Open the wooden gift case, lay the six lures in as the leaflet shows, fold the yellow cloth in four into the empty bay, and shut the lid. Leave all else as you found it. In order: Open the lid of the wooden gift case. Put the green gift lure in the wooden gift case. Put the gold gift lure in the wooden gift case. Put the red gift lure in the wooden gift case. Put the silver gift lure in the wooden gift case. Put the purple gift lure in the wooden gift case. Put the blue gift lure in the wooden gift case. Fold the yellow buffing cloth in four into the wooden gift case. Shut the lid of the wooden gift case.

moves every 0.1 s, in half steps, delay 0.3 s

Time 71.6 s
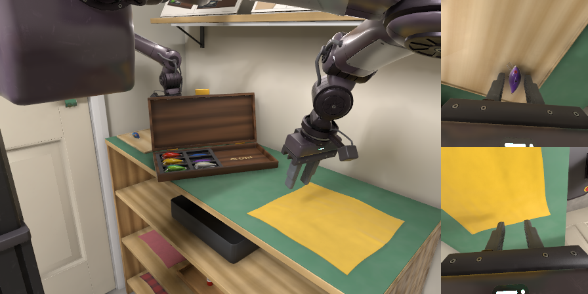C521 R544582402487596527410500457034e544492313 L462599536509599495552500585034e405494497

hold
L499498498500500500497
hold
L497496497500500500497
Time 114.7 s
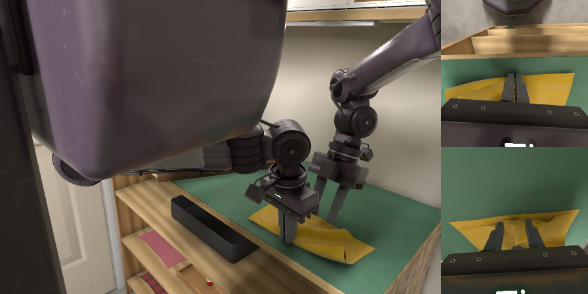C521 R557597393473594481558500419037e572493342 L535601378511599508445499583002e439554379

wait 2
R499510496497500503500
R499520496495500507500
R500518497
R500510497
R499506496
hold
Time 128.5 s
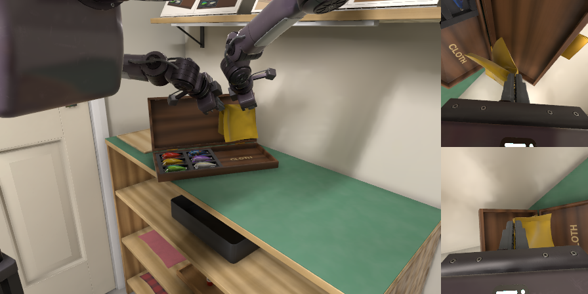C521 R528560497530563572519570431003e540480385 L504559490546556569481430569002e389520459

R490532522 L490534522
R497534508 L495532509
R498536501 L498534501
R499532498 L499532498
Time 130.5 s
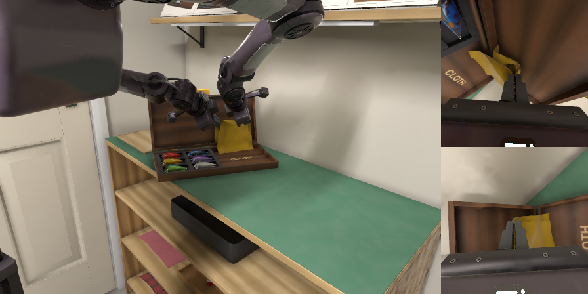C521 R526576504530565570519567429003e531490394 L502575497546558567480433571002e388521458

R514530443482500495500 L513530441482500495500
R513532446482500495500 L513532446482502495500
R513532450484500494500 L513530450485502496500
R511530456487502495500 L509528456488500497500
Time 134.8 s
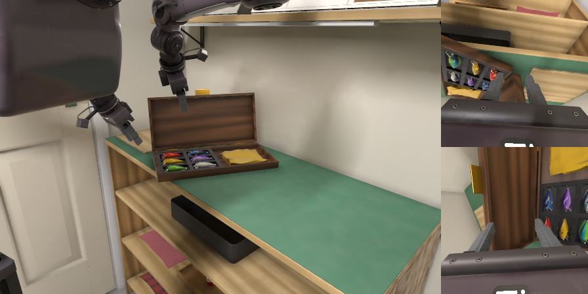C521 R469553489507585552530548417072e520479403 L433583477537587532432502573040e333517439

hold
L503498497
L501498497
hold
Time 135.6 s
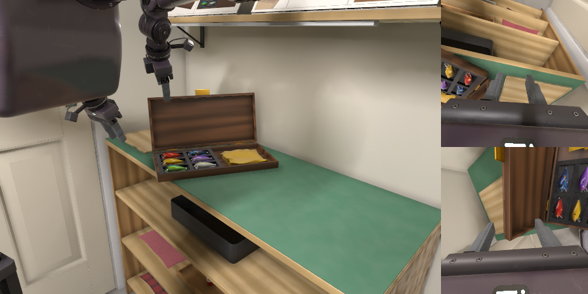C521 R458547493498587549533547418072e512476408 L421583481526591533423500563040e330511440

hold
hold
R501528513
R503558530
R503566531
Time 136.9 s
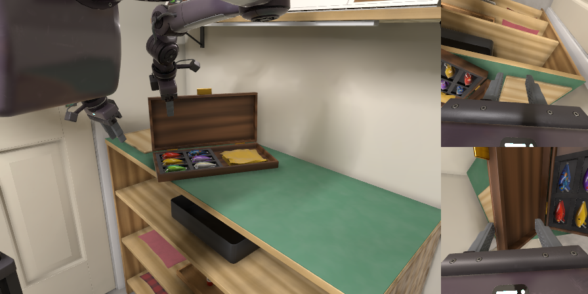C521 R461558489494582558526557422072e522484402 L422583481526591532423500564040e330511440

R519514432510498507500
R519526432510498508500
R517538435510498508500
R514546445510498507500e529524447
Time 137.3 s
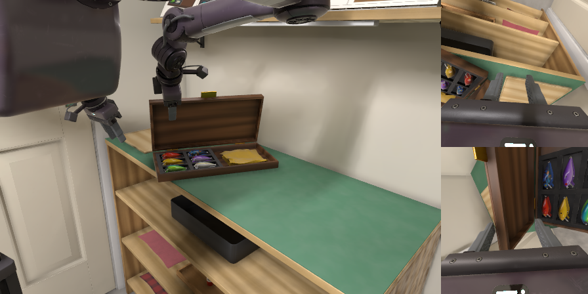C521 R465557476488576564521565427072e535485390 L421583481527591532423500563040e330510440

R511552456509498505500e517522461
R508554465509498505500
R508556470509496505500
R508556474511496504500
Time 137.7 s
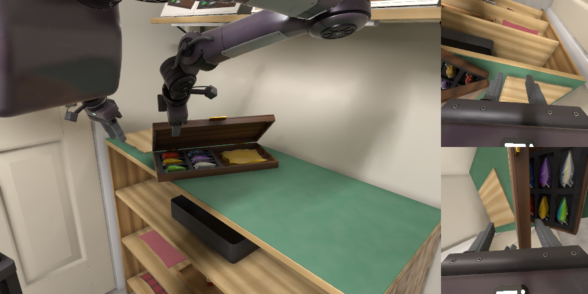C521 R469565462483570569518571432072e544491377 L422583481526591532423500564040e330510440

R507554477512496501500
R504542480507496501500
R504530480
R504524480
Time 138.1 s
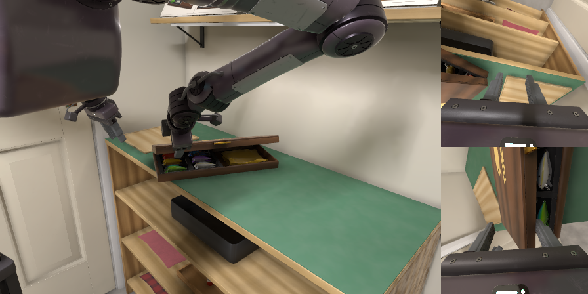C521 R470578455480565573517576438072e546497370 L421583481526591532423500563040e330510440

R503520479e501524478
R506500471
R510476460
R514446449
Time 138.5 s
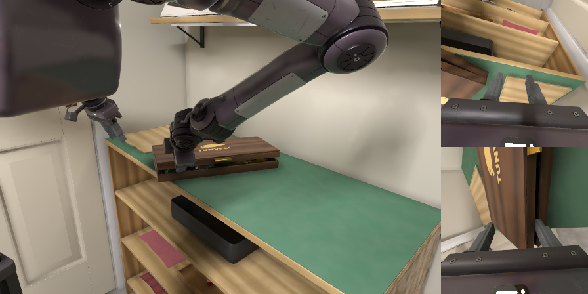C521 R471586451478562575518578440072e546502368 L421583481526591532423500563040e330510440

R514426445
R513428450e522472424
R509444461
R505470478
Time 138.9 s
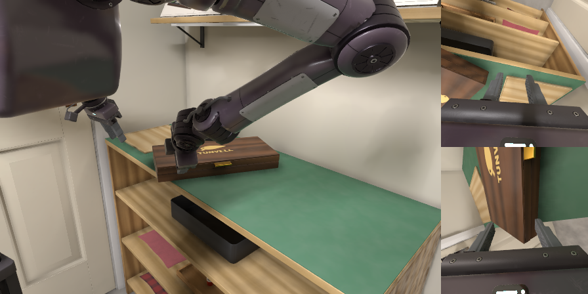C521 R474581443478562575518578440072e549501358 L421583481526591532423500563040e330510440

R502488495
hold
hold
hold
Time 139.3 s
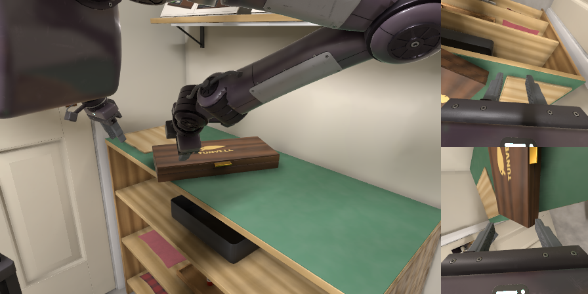C521 R476569434478562575518578440072e553495345 L422583480526591532423500563040e330511440

hold
R500500496
hold
hold
hold
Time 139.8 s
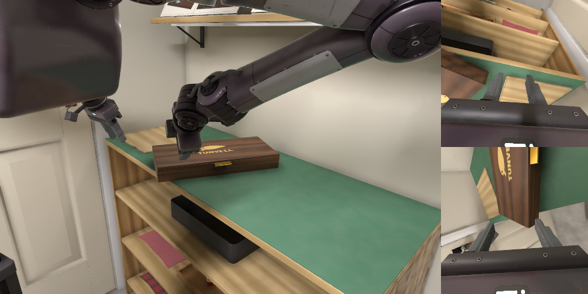C521 R476569435478562575518578440072e553495345 L422583481526591532423500563040e330511440

hold
hold
hold
hold
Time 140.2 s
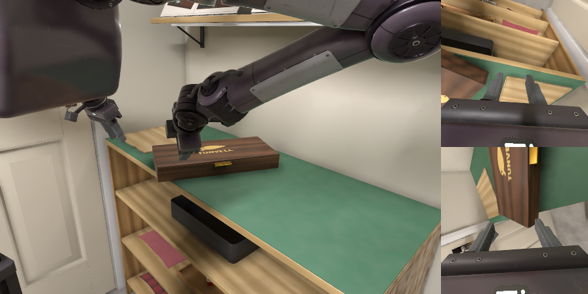C521 R476569435478562575518578440072e553495345 L422583481526591532423500563040e330511440

hold
hold
hold
hold
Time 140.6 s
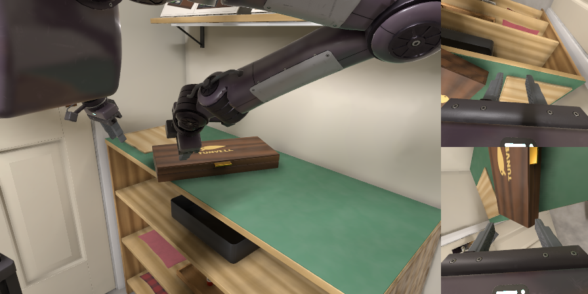C521 R476569435478562575518578440072e553495345 L422583481526591532423500563040e330511440

done
